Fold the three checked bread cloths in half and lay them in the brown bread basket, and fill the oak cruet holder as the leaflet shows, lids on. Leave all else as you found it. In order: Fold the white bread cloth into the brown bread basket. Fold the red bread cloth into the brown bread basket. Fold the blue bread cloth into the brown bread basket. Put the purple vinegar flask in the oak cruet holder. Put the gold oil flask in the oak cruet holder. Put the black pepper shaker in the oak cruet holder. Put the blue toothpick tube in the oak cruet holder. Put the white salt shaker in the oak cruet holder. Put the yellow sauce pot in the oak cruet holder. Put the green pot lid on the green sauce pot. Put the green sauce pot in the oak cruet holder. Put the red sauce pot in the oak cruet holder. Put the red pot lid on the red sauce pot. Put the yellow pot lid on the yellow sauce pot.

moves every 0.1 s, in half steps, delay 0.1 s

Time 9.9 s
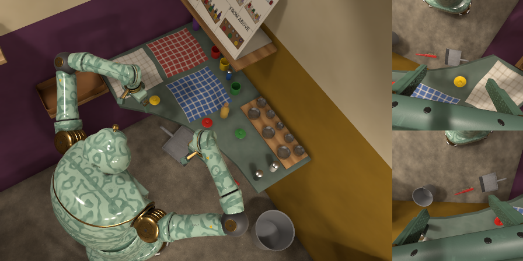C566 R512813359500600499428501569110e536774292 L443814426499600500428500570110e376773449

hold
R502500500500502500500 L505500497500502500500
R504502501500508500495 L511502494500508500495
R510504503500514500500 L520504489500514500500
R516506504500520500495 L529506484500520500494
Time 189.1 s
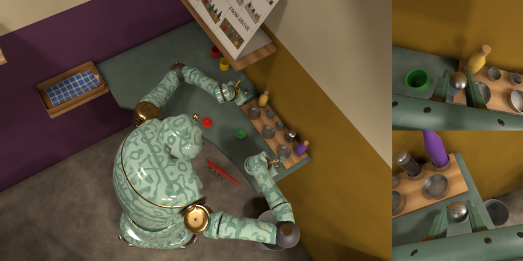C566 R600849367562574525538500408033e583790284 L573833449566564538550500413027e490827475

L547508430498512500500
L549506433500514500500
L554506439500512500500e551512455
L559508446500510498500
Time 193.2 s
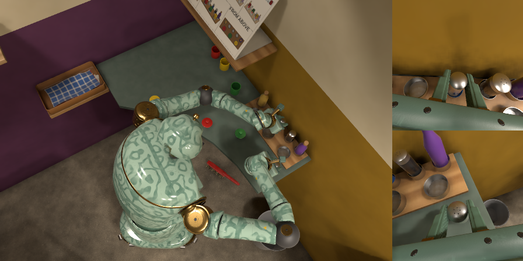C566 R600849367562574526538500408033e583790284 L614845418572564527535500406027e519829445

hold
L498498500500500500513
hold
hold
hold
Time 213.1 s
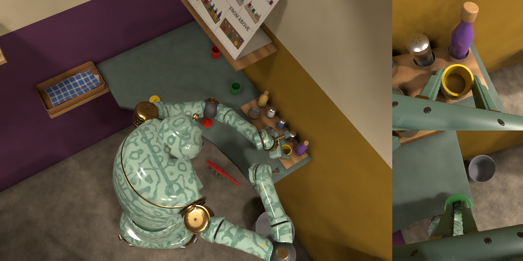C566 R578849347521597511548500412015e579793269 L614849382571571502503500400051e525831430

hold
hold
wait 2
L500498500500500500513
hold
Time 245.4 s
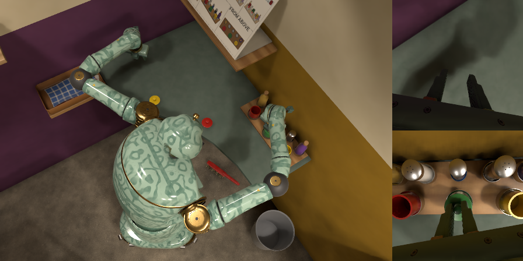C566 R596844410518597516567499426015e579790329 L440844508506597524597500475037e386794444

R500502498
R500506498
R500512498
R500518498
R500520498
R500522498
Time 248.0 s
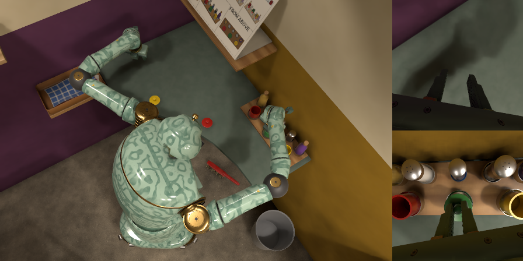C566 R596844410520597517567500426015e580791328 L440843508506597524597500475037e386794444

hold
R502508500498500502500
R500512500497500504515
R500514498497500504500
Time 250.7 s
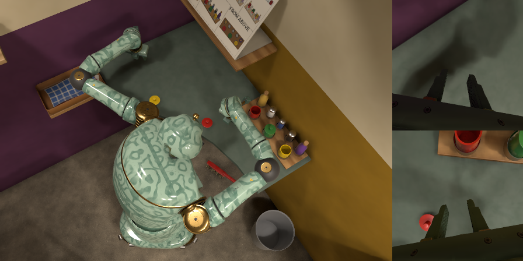C566 R549840417514597517577500436036e571785342 L440843508506597524597500475037e386794444

R427522515500492502500
R429522513500492500500
R435518512500494500500
R448516510500494500500
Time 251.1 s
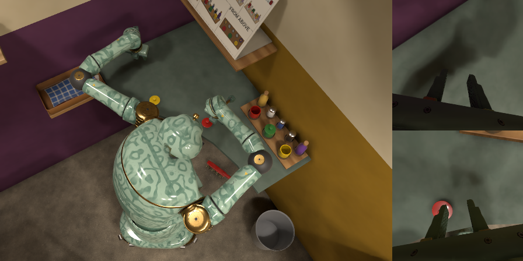C566 R532845421513598518580500440036e565787350 L440843508506597524597500475037e386794444

R463512506
R473508504
R484504502500498500500
hold
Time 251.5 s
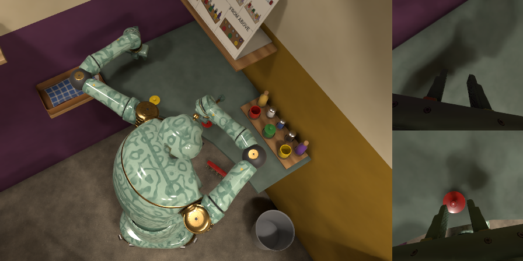C566 R523847423512598518582500443036e561788355 L440844508506597524597500475037e386794444

hold
hold
R500498500
R500500500
R500504500
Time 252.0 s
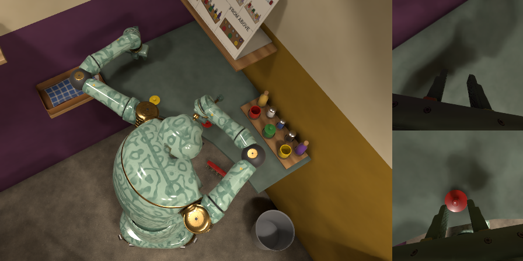C566 R522848423512598518582500443036e560788355 L440844508506597524597500475037e386794444

R500512502502500500495
R499520504
R499526504502500498497
R499528504
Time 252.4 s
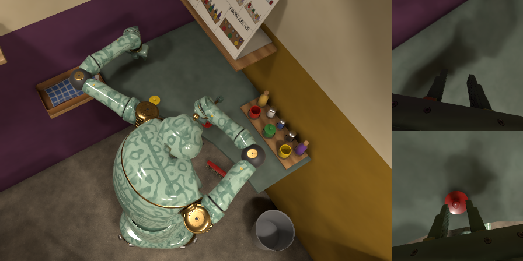C566 R522851424512597519582501443027e561790356 L440844508506597524597500475037e386794444

R497526504
R497520504
R499516504502500498500
hold
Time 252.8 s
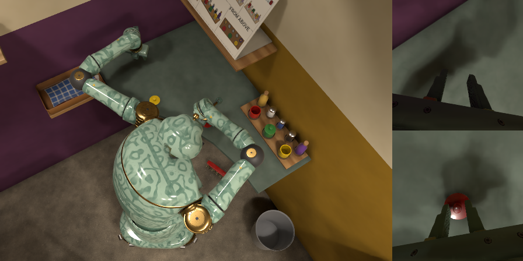C566 R522856424513597520582500443028e560793357 L440844508506597524597500475037e386794444

hold
hold
R500500498500500500473
hold
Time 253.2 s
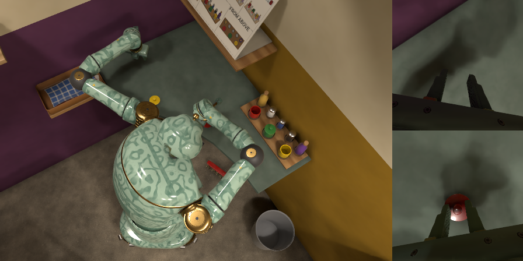C566 R522857425514597520582500443028e560794357 L440844508506597524597500475037e386794444

hold
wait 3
R502488498
R506476499
R512464500
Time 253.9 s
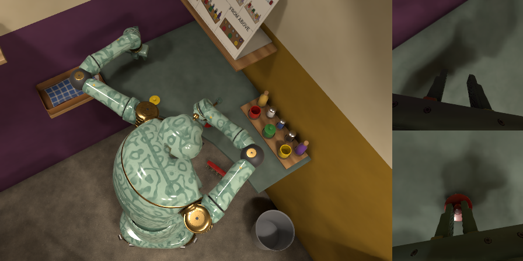C566 R523855425514597520582500443015e561793357 L440844508506597524597500475037e386794444

R520456499
R540456500
R561460501
R573470501
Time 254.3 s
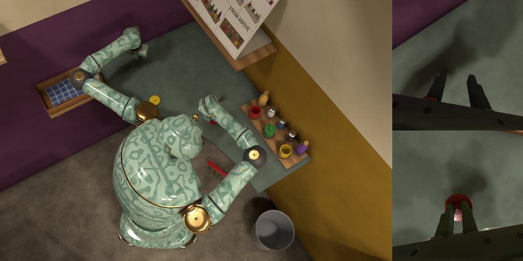C566 R529847425514597520582500443015e562788354 L440844508506597524597500475037e386794444

R575476501
R577478502
R577478502
R576480504
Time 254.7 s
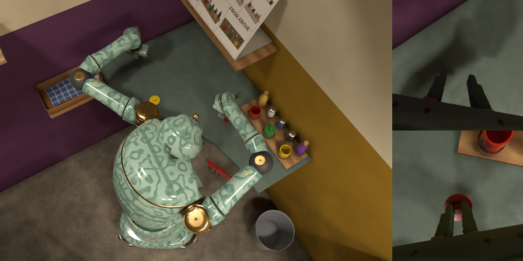C566 R545842425513597520582500443015e567786348 L440844508506597524597500475037e386794444

R576482506
R577484512
R574488517
R564494520
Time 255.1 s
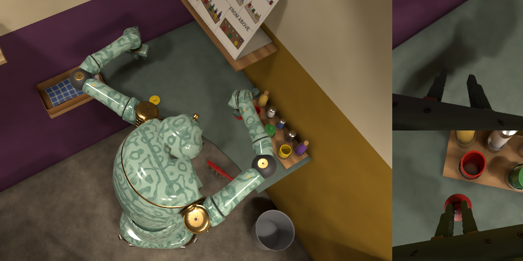C566 R562839427513597520582500443015e569785345 L440843508506597524597500475037e386794444

R552496518
R538498514
R529498510
hold
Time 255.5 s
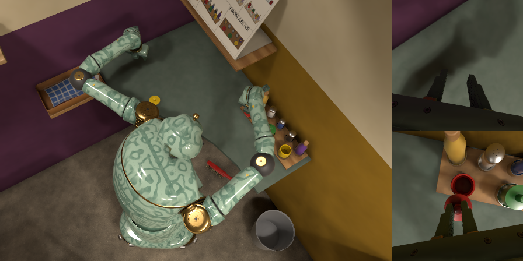C566 R572838431513597520582500443015e568787347 L440844508506597524597500475037e386794444

hold
R500498500
hold
hold
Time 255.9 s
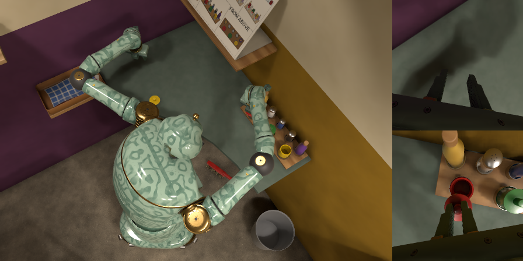C566 R574838431514597520582500443015e568787347 L440844508506597524597500475037e386794444

R506500503
R515500508
R524500516
R530502519502500500500
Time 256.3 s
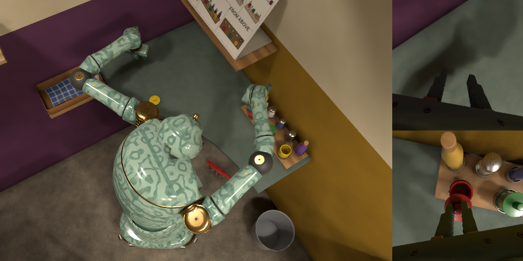C566 R576838433514597520582500443015e567788348 L440844508506597524597500475037e386794444

R524506516
R517510509
R508508503
hold
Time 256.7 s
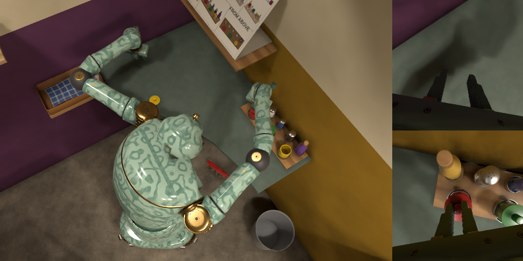C566 R580840436513597520582501443015e565790352 L440844508506597524597500475037e386794444

hold
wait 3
R500500500
R500502500
R500504498
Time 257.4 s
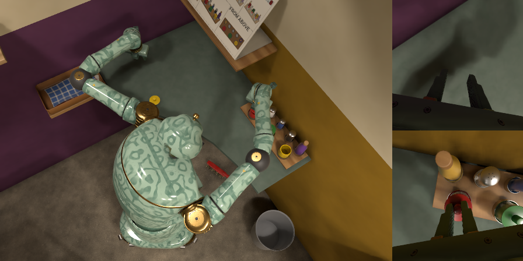C566 R581841436513597521582501443015e565790352 L440844508506597524597500475037e386794444

R500506498
R500506498
R498506500
R498506500
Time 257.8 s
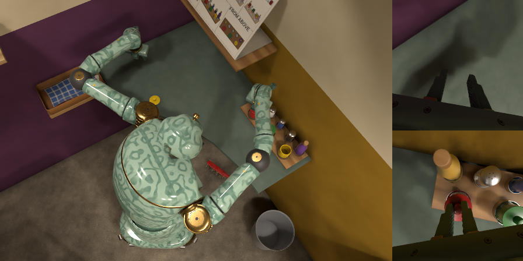C566 R581842436513597520582501443015e565791352 L440844508506597524597500475037e386794444

R498506500
R500506500
R500504500
R500504498
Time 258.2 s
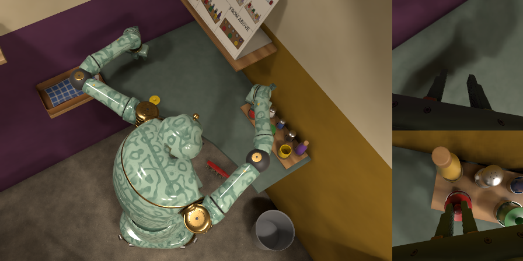C566 R581844436513597520582501443015e565792352 L440844508506597524597500475037e386794444

R498506498
R498506498
R500498500
hold
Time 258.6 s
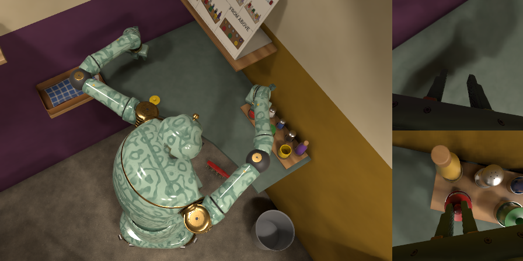C566 R581844436514597521582500443015e565792352 L440843508506597524597500475037e386794444

hold
hold
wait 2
R498500498500500500515
hold
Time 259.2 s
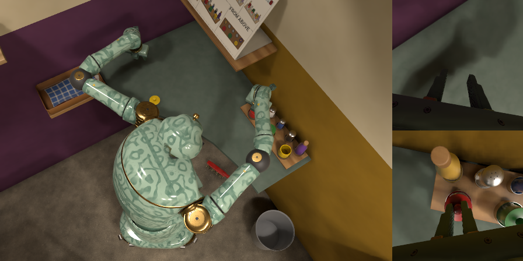C566 R581844436513597521582501443015e565792352 L440844508506597524597500475037e386794444

hold
R500498500
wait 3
R498490500
R498478500
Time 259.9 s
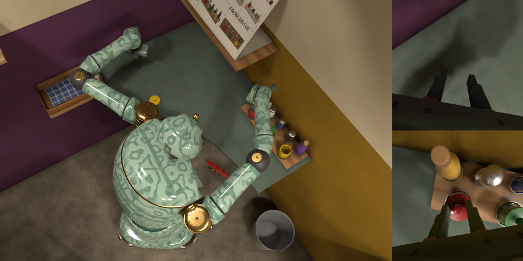C566 R581844436513597520582501443030e565792352 L440844508506597524597500475037e386794444

R497466491500502500500
R496460483
R490466462502506498500
R483478439502510498500
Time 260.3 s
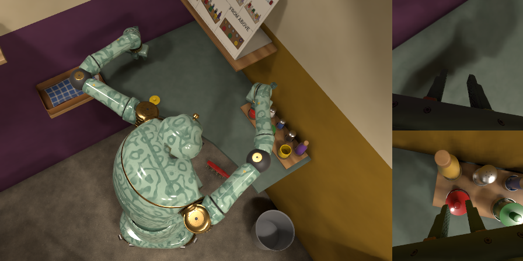C566 R580838434514597520582501442030e565788350 L440844508506597524597500475037e386794444

R479488424502512498500
R478496422502512498500
R480498422503512496500
R480500420503512496500
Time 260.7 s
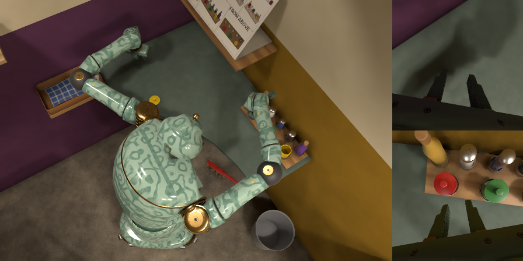C566 R576835420517596522577500436030e574783336 L440844508506597524597500475037e386794444

R484500421502512498500
R488500419500510500500
R496502418500510498500
R502504419500510498500
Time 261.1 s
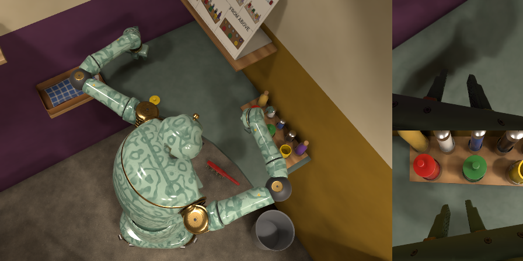C566 R573835404521595522572500430030e579781321 L440844508506597524597500475037e386794444

R506504420502508498500
R510502419502508498500
R510502419500508498500
R510504421500508500500
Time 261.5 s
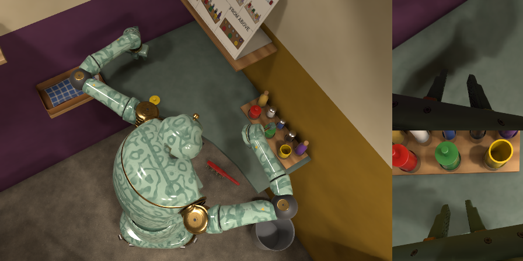C566 R574835389524594523568500426030e582781304 L440844508506597523597500475037e386794444

R512506421500508500500
R512504419500508498500
R512504419500508498500
R510504421500506498500
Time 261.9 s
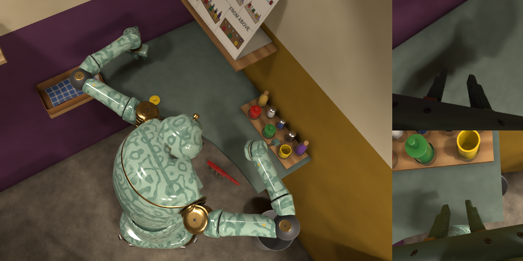C566 R577836370527594522563500422030e582783287 L440844508506597524597500475037e386794444

R509502431500506498500
R507502442500506498500
R507502457
R505502466500504500500
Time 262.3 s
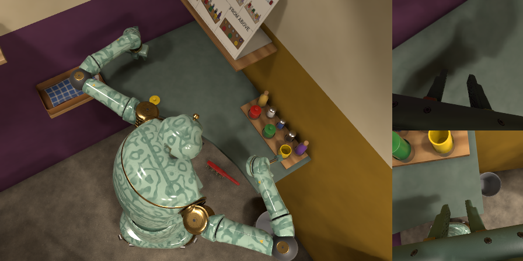C566 R579837355530593522559500419030e578786272 L440843508506597524597500475037e386794444

R503500480
hold
hold
hold
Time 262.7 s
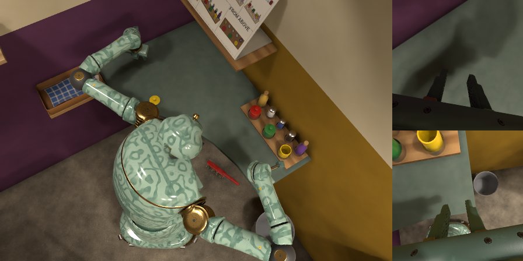C566 R580837351530593521558500418030e576788267 L440843508506597524597500475037e386794444

B500495501
B500485503
B499473505
B499462506
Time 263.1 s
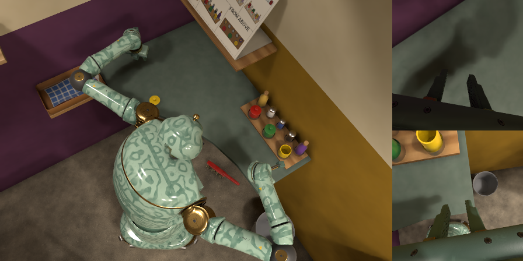C566 R581837350530593521558500419030e578788265 L440844506506597523597500475037e387794441

B499452508
B499445510
B499442510
B499441510
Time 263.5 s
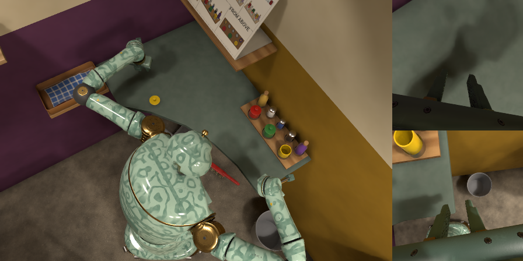C566 R589837335530593522560500420030e588788251 L445844488505597524597500477037e393794423

B499443510
B499448510
B500456508
B500465506
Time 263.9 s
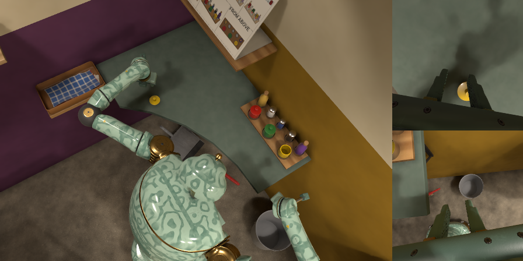C566 R600837317529593523562500422030e601788234 L452843466505597524598500480037e401794399

B499477504
B499490502
hold
hold
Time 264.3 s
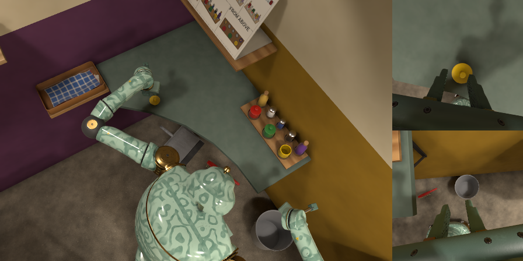C566 R605837309528593524563500423030e607788226 L455843456504597524598500482037e405794389

hold
hold
hold
hold
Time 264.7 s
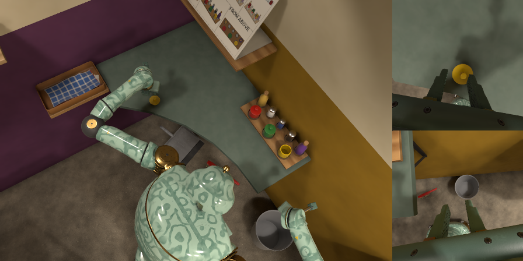C566 R605837310529593523563500423030e607788226 L455843457504597524598500482037e405794389

hold
hold
L502504498500500500497
L507510497500500500493
L511516494
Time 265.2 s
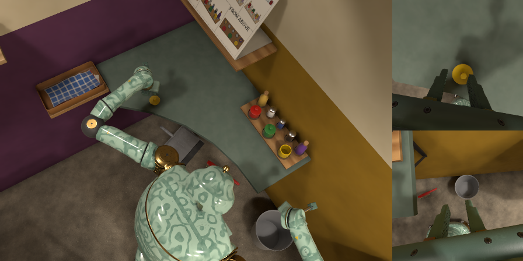C566 R605837310529593523563500423030e607788226 L455844457504597524598500482034e405794389

L513522492500500500496
L515530494
L513536494
L509534495
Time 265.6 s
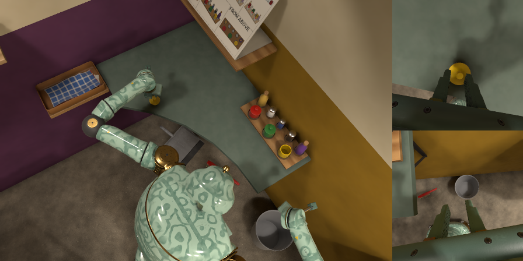C566 R605837310529593523563500423030e607788226 L457849456504597524598500482026e405795390

L505528497
L500522498
L500516500
hold
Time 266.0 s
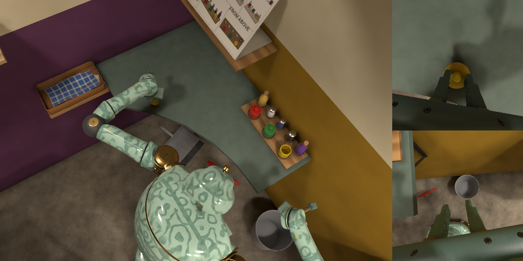C566 R605837310529593523563500423030e607788226 L459855455504597524598500482026e405797391

hold
hold
L498500500500498500474
hold
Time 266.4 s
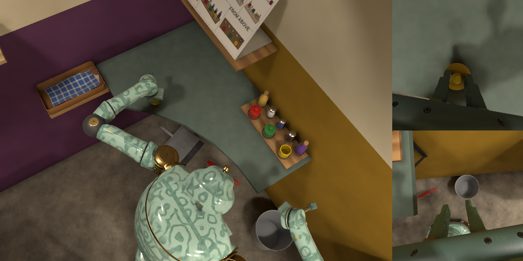C566 R605837310529593523563500423030e607788226 L459856455504597524598500482025e405797391

L498500498500500500500
hold
L500500500
L500500500
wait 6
L504490499e500504502
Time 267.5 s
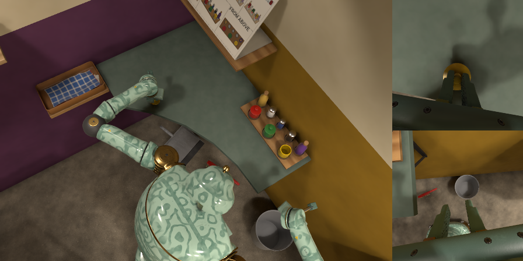C566 R605837310529593523563500423030e607788226 L459856455504597524598500482014e405797391

L509478497
L515466494
L524458491500502500500
L543460484500506500500
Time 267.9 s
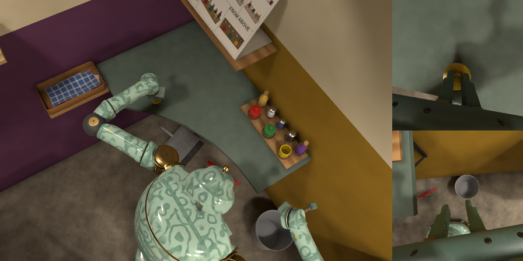C566 R605837310529593523563500423030e607788226 L461851454504597524598500482014e405796392

L560470477500510500500
L571482470500512498500e521498534
L576488469500514498500
L576492469500514498500
